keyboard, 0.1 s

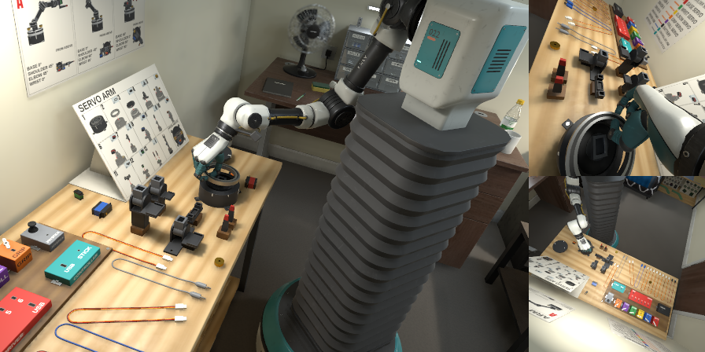R -55 678 966, 0 100 -1, -71 0 -70, 3, tips 18 33 107, 20 56 107, 6 45 63, -10 43 56, -22 42 51. Base. Camera 758, 10 55 83, 99 -17 0

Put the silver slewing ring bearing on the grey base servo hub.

> d1 f2 x2
